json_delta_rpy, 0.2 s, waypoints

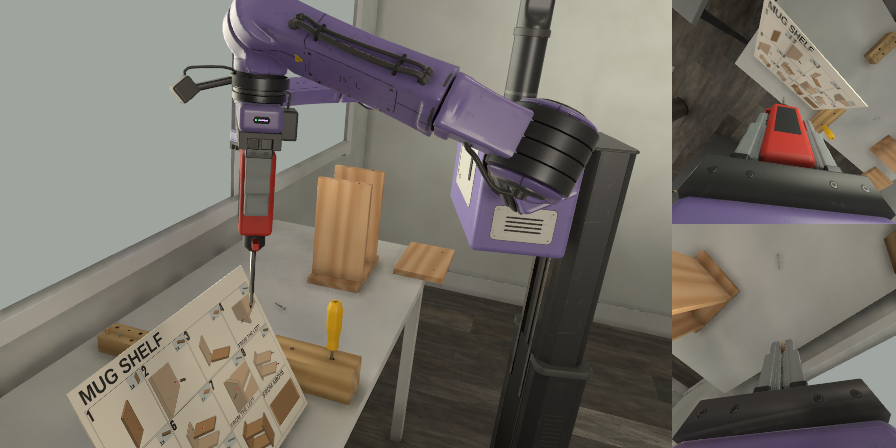R 629 -266 1070, 0 0 -100, 65 76 0, 6. L 461 447 1244, 2 0 -100, 28 -96 1, 46. Base. Camera 320 1103 1458, 5 -94 -34, -99 -8 7

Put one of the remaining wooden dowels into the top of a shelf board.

{"right": {"position": {"x": 0.6, "y": 1.1, "z": -0.1}, "rotation": {"roll": -0.1, "pitch": 0.1, "yaw": 0.0}, "grip": 0.00}, "left": {"position": {"x": 0.6, "y": 1.3, "z": 0.4}, "rotation": {"roll": -0.1, "pitch": 0.0, "yaw": 0.0}, "grip": 0.38}, "base": {"forward": -28.1, "left": 1.1, "turn_left": -4.5}}
